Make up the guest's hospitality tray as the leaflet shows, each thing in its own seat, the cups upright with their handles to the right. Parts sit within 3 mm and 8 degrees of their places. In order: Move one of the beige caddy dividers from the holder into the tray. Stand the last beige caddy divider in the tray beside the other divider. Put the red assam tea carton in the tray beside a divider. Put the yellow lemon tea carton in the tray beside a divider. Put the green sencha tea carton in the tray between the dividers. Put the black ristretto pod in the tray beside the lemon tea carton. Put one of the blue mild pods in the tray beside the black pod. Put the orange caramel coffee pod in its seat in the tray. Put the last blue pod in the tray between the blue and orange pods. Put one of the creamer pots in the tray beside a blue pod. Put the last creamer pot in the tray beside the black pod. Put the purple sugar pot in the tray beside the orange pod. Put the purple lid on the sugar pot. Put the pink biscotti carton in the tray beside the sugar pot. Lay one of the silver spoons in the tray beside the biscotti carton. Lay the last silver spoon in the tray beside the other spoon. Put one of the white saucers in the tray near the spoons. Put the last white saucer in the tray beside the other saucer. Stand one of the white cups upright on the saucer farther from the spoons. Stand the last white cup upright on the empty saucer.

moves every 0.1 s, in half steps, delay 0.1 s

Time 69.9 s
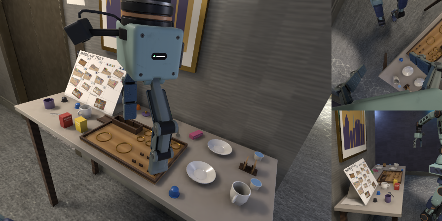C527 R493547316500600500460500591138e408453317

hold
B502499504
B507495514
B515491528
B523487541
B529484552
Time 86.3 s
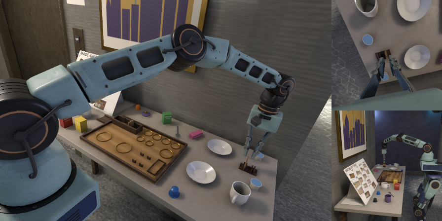C527 R593608390499600500416500555017e510516369

R500498500
hold
R501502501
R501514501500496500500
R501526501501494499500
R501532501
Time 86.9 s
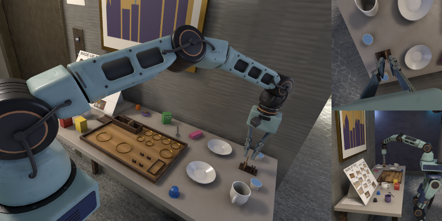C527 R593609390500600499416500554017e511517370

R500532503500498500500
R500528500
R500518500
R500508500
hold
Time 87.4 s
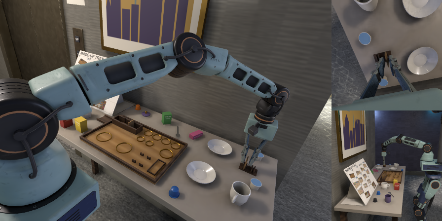C527 R594616391500600500415501552017e512520370

hold
R500500500500500500483
hold
hold
hold
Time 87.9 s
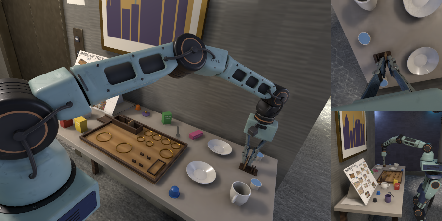C527 R594617391501600500415501552004e512521370

hold
hold
hold
hold
R501482499e496494504
R499462499e493482504
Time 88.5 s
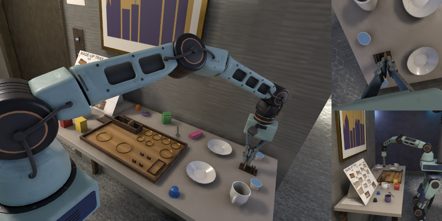C527 R594617391500600500415500552003e512521370

R496446501e489470502
R488442505500500500500e483462505
R461446517e465446518
R434456528
R415472537
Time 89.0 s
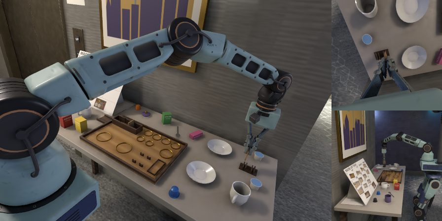C527 R590604392501600500415500552003e506511372

R405488541
R403498539
R403500539
R405500541e431466525
R403500542e430470524
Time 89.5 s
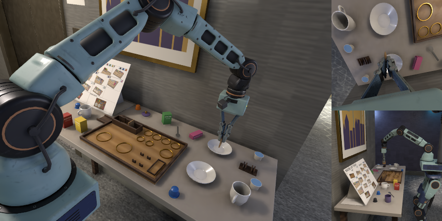C527 R565600403501600500415501552003e487494380

R403500542
R403500539
R403500539
R405500541499502501500
R403500542e434484508
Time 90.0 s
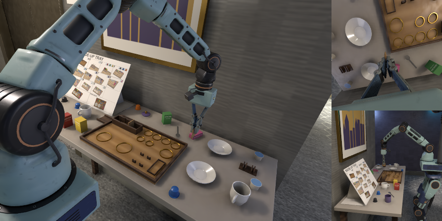C527 R538600414501600500415501552003e468485384

R405500541e436486507
R403500539e438486503
R405500541e441488500
R403500542e442490499
R402500541e442492499
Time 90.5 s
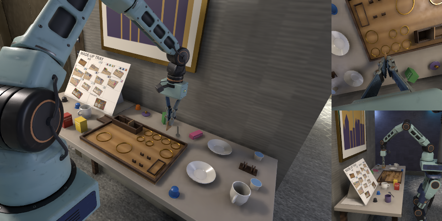C527 R512600426501600500415501553003e450481385

R402500541
R403500542
R405500541
R405500541
R405500541e446508500
